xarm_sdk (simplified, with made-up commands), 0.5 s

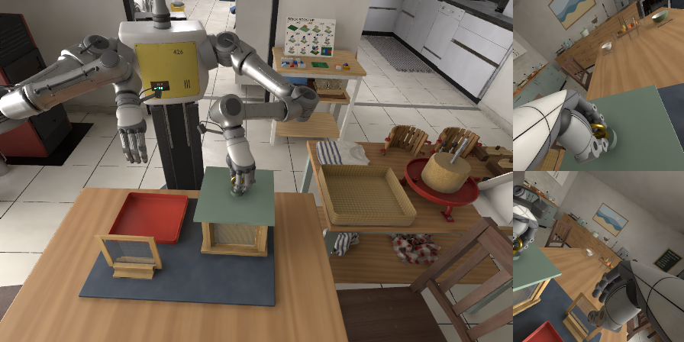R 537 -120 326, 32 -1 -95, 95 -2 32, 24, tips 15 30 135, 25 71 135, 6 71 135, -11 71 131. L 637 143 242, 0 -1 -100, -98 -20 1, 14, tips 16 -33 133, 26 -62 136, 6 -64 135, -11 -58 131. Base. Camera 1247 -19 859, -71 25 -66, 29 95 6
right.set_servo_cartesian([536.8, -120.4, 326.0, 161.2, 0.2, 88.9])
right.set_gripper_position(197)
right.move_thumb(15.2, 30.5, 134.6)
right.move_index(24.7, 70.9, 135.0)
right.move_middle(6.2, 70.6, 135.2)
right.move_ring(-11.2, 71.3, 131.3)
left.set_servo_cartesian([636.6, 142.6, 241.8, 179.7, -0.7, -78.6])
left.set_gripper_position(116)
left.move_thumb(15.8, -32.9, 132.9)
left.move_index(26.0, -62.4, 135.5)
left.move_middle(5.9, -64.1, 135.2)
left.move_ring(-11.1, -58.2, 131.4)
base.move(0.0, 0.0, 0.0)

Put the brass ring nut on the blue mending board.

right.set_servo_cartesian([536.5, -120.1, 326.3, 161.2, 0.1, 88.9])
right.move_thumb(15.3, 30.5, 134.7)
right.move_index(24.6, 71.0, 135.4)
right.move_middle(6.2, 70.5, 135.2)
right.move_ring(-11.2, 70.8, 131.4)
left.set_servo_cartesian([635.4, 143.4, 249.3, 179.7, 0.1, -56.6])
left.set_gripper_position(4)
left.move_thumb(15.7, -46.8, 128.7)
left.move_index(23.1, -49.1, 130.5)
left.move_middle(5.7, -57.1, 132.4)
left.move_ring(-11.1, -58.7, 131.5)
base.move(-0.1, -0.1, 0.0)
